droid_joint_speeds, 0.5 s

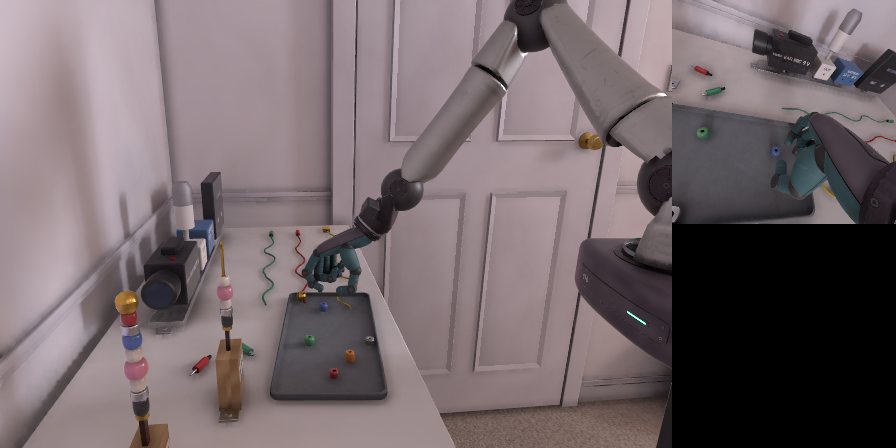R joints 62 51 34 108 -23 -4 2, 523 -211 33, 9 24 -97, 94 -34 0, 13, tips 17 27 107, 17 67 108, 6 43 74, -10 40 66, -21 39 59. Torso joints 627. Base. Camera 507 572 401, 1 -96 -28, -100 -1 0

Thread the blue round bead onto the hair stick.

[-0.13, 0.10, -0.10, -0.07, 0.03, -0.08, 0.00, 0.87, 0.000, 0.000, 0.000, 0.000, 0.000, 0.000, 0.000, 0.000, 0.000, 0.000, 0.000, 0.000, 0.000, 0.000, 0.000, 0.000, 0.000, 0.000, 0.000]
